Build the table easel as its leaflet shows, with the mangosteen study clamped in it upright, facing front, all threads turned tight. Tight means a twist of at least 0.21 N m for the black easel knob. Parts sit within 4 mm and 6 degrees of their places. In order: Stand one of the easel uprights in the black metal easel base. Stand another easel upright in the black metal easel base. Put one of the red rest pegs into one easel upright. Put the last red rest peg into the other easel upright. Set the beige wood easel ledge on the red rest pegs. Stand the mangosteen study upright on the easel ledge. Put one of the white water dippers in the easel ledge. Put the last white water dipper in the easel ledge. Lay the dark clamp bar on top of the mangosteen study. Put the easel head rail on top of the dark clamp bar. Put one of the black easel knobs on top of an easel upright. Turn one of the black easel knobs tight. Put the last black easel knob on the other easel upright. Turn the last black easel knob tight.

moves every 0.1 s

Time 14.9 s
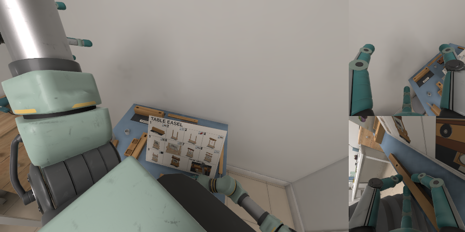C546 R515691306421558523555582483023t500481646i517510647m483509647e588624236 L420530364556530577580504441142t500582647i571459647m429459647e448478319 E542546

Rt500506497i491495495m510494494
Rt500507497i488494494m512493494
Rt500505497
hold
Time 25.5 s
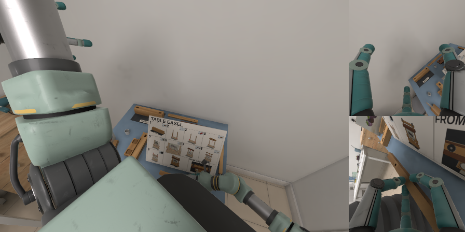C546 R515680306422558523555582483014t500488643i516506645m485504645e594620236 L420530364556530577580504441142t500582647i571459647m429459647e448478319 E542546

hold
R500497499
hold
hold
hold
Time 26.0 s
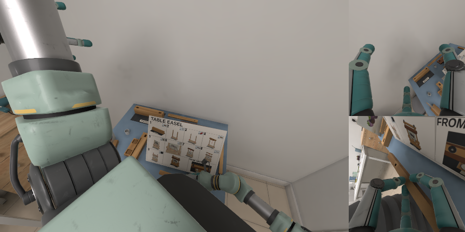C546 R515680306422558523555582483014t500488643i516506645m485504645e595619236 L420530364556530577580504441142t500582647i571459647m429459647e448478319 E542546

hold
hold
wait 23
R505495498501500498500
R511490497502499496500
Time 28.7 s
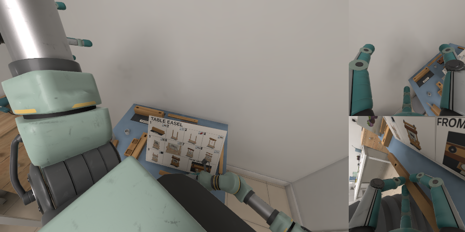C546 R515679306422558523555582483014t500488643i516506645m485504645e595619236 L420530364556530577580504441142t500582647i571459647m429459647e448478319 E542546

R524482494505499492500
R534476492507499489500
R544469491509499486500
R548466489510498484500
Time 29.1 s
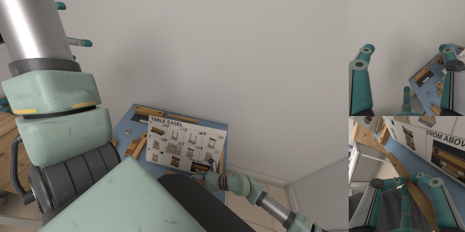C546 R526673304429565527565576490014t500488643i516506645m485504645e605612233 L420530364556530577580504441142t500582647i571459647m429459647e448478319 E542546

R551463489510497483500
R551463489509497482500
R552462489509497482500
R552463489508497482500
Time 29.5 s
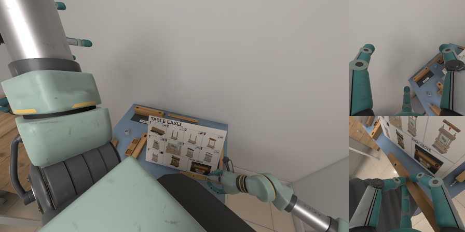C546 R544661301442575533579561500014t500488643i516506645m485504645e619598228 L420530364556530577580504441142t500582647i571459647m429459647e448478320 E542546

R552463489508496482500
R551463489507496481500
R551463489507496481500
R551463489506496481500
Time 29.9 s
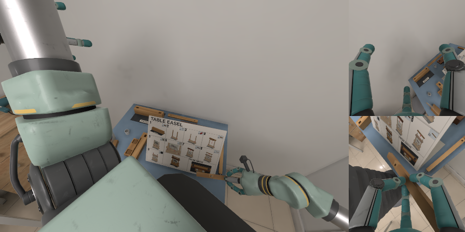C546 R562649298458582538590542509014t500488643i516506645m485504645e628583222 L420530364556530577580504441142t500582647i571459647m429459647e448478320 E542546

R552463489505495481500
R552463489505495481500
R552463489504495480500
R552464489504495480500
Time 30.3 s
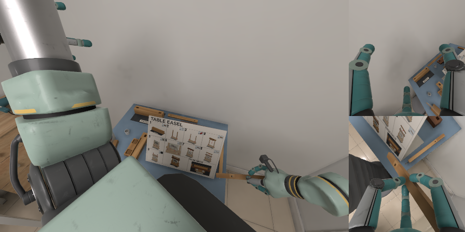C546 R580637295475587542597520516014t500488643i516506645m485504645e633568214 L420530364556530577580504441142t500582647i571459647m429459647e448478320 E542546

R552464489503495480500
R551464489503495480500
R551464489502495480500
R551464490501495480500
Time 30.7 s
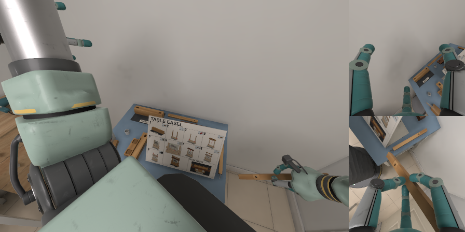C546 R599625292494589544597496522014t500488643i516505645m485504645e636556206 L420530364556530577580504441142t500582647i571459647m429459647e447478320 E542546

R552464490500495480500
R552464490500495480500
R552464490500495480500
R552464489499495480500
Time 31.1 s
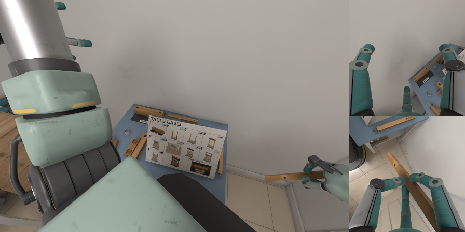C546 R617613289512588545592473528014t500488643i516505645m485504645e636546199 L420530364556530577580504441142t500582647i571459647m429459647e448478320 E542546

R551463489498495480500
R551464489497496480500e496475487
R551464490497496480500e496477487
R551465490497496480500e495478489
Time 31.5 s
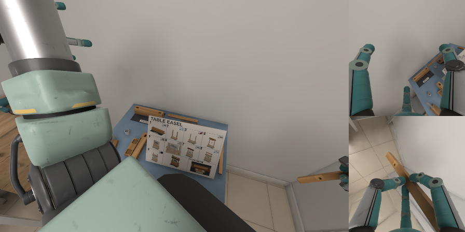C546 R635601286530585544582454534014t500488643i516505645m485504645e635537193 L420530364556530577580504441142t500582647i571459647m429459647e447478320 E542546

R548466491497496481500e496483490
R544469491496497483500
R534475493497498486500
R523483494498499490500
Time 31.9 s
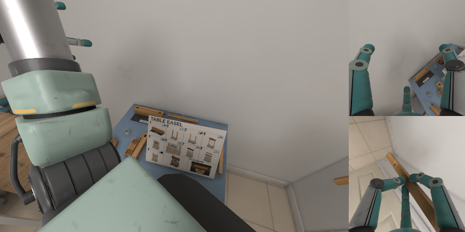C546 R651591284544579543569440539014t500488643i516505645m485504645e633532190 L420530364556530577580504441142t500582647i571459647m429459647e447478320 E542546

R512490497
hold
hold
hold
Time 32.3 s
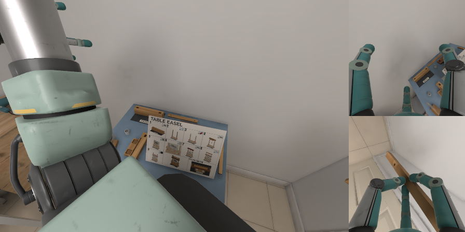C546 R655588283548577542566437540014t500488643i516505645m485504645e633532189 L420530364556530577580504441142t500582647i571459647m429459647e447478320 E542546

hold
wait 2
R498499499
hold
hold
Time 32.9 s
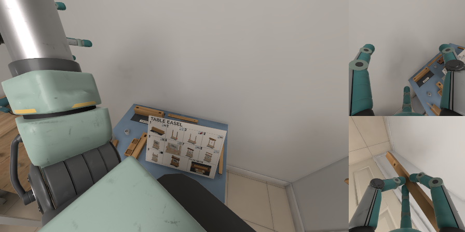C546 R654588283548577542566437540014t500488643i516505645m485504645e633532189 L420530364556530577580504441142t500582647i571459647m429459647e447478320 E542546

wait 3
B500500501
B500501503
B500502506
B499503508
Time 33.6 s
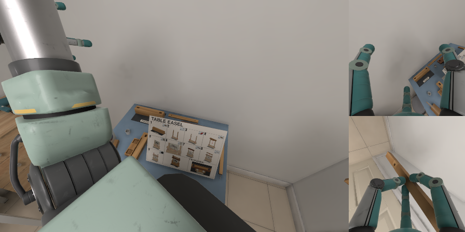C546 R654589284548577542566437540014t500488643i516505645m485504645e633532189 L420530364556530577580504441142t500582647i571459647m429459647e447478320 E542546

B499504511
B499504513
B498505515
B498505516
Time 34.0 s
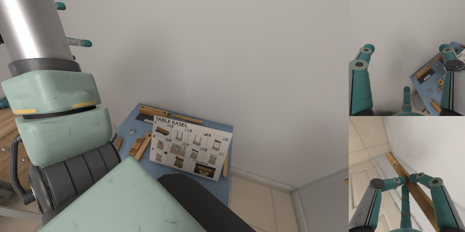C546 R654588283548577542566437540014t500488643i516505645m485504645e633532189 L420530364556530577580504441142t500582647i571459647m429459647e447478320 E542546

B498506517
B499506517
B498506517
B498505517
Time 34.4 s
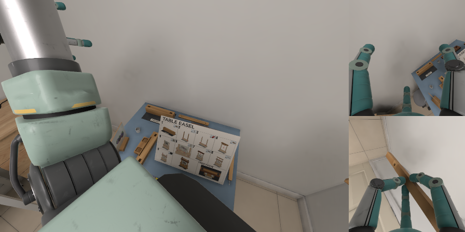C546 R654588283548577542566437540014t500488643i516505645m485504645e633532189 L420530364556530577580504441142t500582647i571459647m429459647e447478320 E542546

B499505516
B499505514
B499504512
B499503510
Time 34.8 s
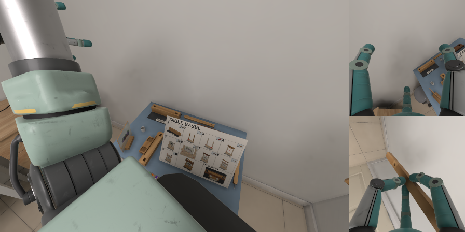C546 R654588283548577542566437540014t500488643i516505645m485504645e633532189 L420530364556530577580504441142t500582647i571459647m429459647e448478320 E542546

B499502508
B499502505
hold
B500501502
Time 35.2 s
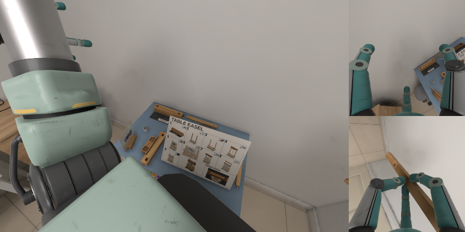C546 R654588283548577542566437540014t500488643i516505645m485504645e633532189 L420530364556530577580504441142t500582647i571459647m429459647e448478320 E542546

B500501504
B500502507
B499503509
B499504511
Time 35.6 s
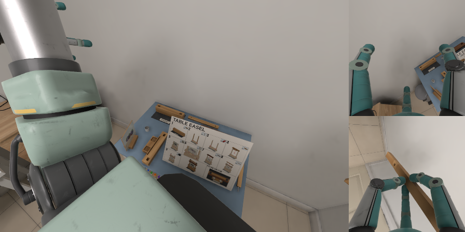C546 R654589284548577542566437540014t500488643i516505645m485504645e633532189 L420530364556530577580504441142t500582647i571459647m429459647e447478320 E542546

B499504513
B499505515
B498505517
B498506517
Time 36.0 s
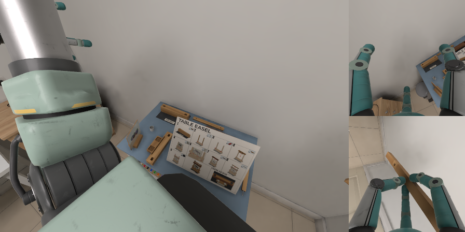C546 R654588283548577542566437540014t500488643i516505645m485504645e633532189 L420530364556530577580504441142t500582647i571459647m429459647e447478320 E542546

B498506517
B498506517
B499505516
B499505515
